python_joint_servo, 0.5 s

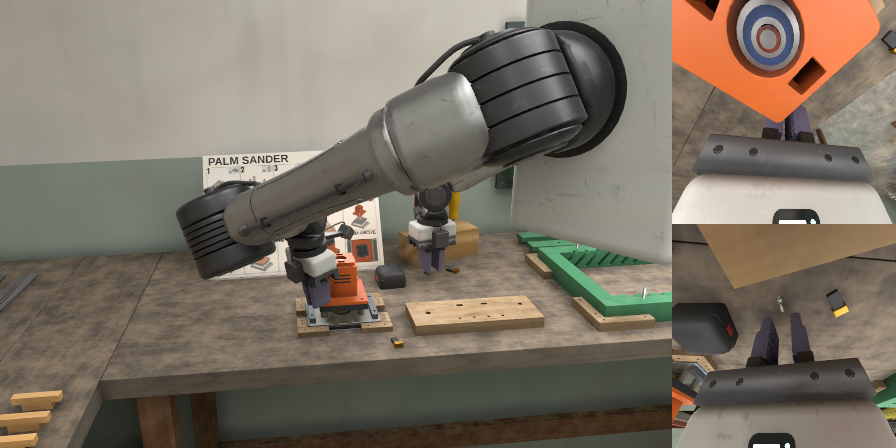R joints 67 42 -102 82 75 -61 68, 533 -279 34, 0 0 -100, -38 -93 0, 18. L joints 61 24 -87 82 70 -71 -38, 527 65 71, -2 -16 -99, -99 12 0, 8. Torso joints 485. Base. Camera -254 717 564, 70 -63 -32, -67 -74 -2
right.servo_j([1.170, 0.726, -1.777, 1.428, 1.308, -1.068, 1.189])
right.gripper.move(0.018)
left.servo_j([1.063, 0.411, -1.518, 1.440, 1.224, -1.232, -0.655])
left.gripper.move(0.008)
torso.move(0.485)
base.move(0.000, 0.000, 0.000)

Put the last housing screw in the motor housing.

right.servo_j([1.170, 0.725, -1.777, 1.426, 1.309, -1.068, 1.188])
left.servo_j([1.083, 0.423, -1.507, 1.473, 1.236, -1.259, -0.640])
left.gripper.move(0.023)
